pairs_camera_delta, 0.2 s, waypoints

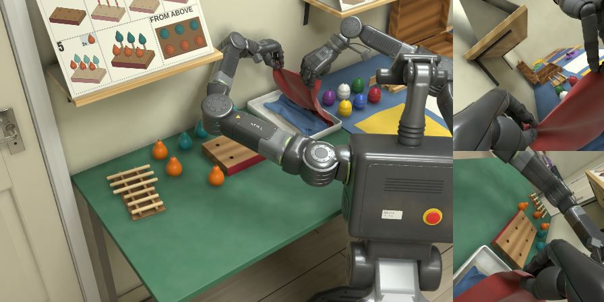R 280 -220 1703, -17 60 78, -82 36 -45, 0, tips 16 42 125, 21 53 126, 4 49 127, -12 47 121, -28 48 110. L 184 -303 1826, 42 54 73, -72 69 -9, 0, tips 15 -40 123, 22 -53 126, 4 -51 125, -13 -47 122, -27 -49 109. Base. Camera 1083, 0 -78 -62

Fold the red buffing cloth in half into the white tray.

R: position x=-14 y=+7 z=-7 grip=+1 thumb thumb_x=+2 thumb_y=+22 thumb_z=-9 index index_x=-1 index_y=-14 index_z=-5 middle middle_x=+1 middle_y=-8 middle_z=-4 ring ring_x=+0 ring_y=+0 ring_z=+0 little little_x=+0 little_y=+1 little_z=+0 | L: position x=-15 y=+6 z=-7 rotation rx=+0.1 ry=+0.0 rz=+0.0 thumb thumb_x=+2 thumb_y=-17 thumb_z=-7 index index_x=-2 index_y=+13 index_z=-5 middle middle_x=+0 middle_y=+4 middle_z=-2 ring ring_x=+0 ring_y=-1 ring_z=+0 little little_x=+0 little_y=+0 little_z=+0 | base forward=+0 left=+0 turn_left=+0.0
